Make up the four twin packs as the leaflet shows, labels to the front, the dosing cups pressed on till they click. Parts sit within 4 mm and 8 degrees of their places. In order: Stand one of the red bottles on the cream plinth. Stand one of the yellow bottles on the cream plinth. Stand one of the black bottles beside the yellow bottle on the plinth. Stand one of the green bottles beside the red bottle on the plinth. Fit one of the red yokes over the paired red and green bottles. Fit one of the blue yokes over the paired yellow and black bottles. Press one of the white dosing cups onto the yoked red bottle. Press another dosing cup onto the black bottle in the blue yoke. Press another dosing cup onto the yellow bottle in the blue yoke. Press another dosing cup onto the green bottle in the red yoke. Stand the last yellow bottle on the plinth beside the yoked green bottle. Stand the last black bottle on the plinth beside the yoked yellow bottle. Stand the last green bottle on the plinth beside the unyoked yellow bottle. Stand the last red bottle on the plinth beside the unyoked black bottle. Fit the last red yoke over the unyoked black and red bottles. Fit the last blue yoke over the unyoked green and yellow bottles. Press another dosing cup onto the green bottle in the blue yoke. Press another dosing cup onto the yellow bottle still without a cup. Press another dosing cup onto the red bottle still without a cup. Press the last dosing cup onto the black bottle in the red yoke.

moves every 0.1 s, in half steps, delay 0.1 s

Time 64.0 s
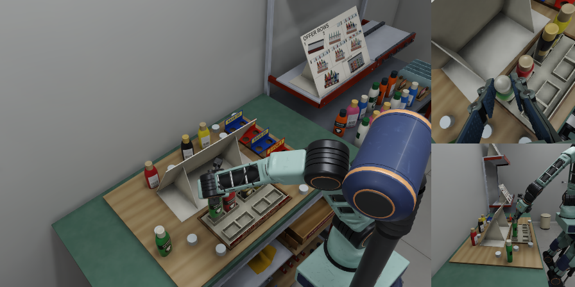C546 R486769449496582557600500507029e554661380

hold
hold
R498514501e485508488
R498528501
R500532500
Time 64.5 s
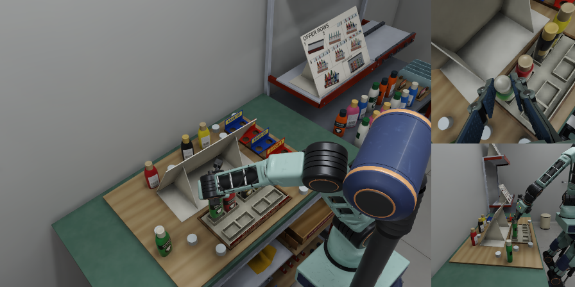C546 R486771450496582557600500506029e553661379

R502528499
R502524499
R500520500
R500510500
R500502500
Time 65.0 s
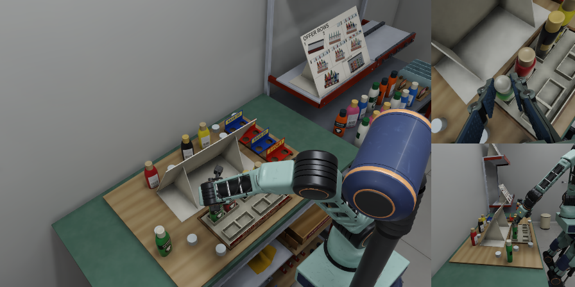C546 R486778450496582557600500507029e548665376

hold
hold
R500500500500502500514
hold
hold
hold
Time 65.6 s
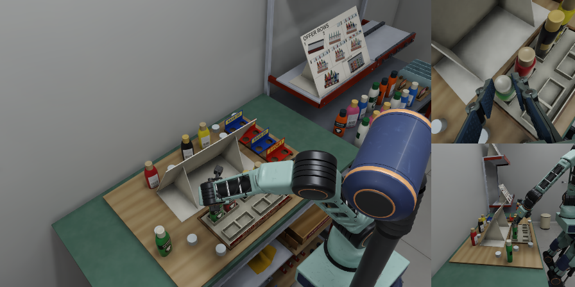C546 R486778450496582557600500506039e547665376

hold
hold
R502482487500498500500
R503466482497496499500
R512460500490484499500
R520464525483472496479
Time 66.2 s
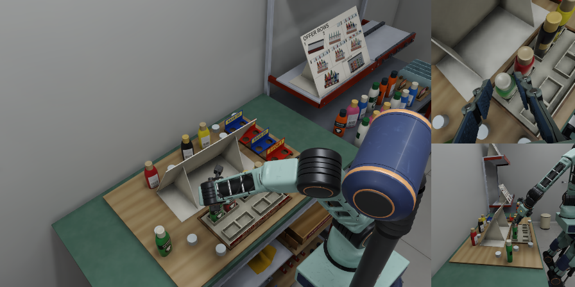C546 R486774447496582556600500507043e551663377

R532470548478464495500
R539474558475458494500
R543476563476454491500
R550482566479452489500
R552488564482452490500
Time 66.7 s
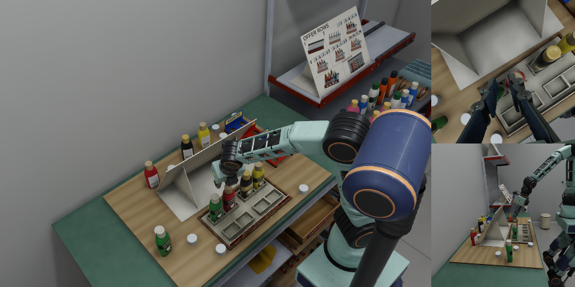C546 R495766460484592536591500540022e569654396

R559492572483448487500
R567496578484444486500
R571502581487442487500
R576506585489438486500
R579512590493436485500
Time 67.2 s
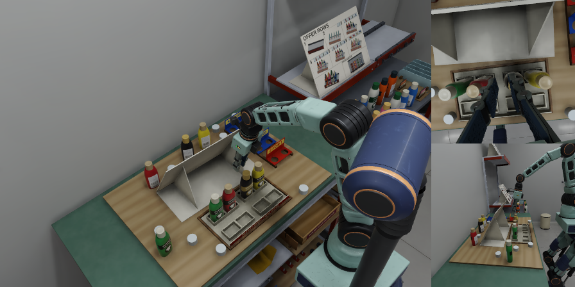C546 R511764479483598513562500579022e569655407

R579518590496434486500
R581524593499432487500e469534576
R575528590500432488500e475538577
R570532591501432490500e486540579
R568536594502430492500
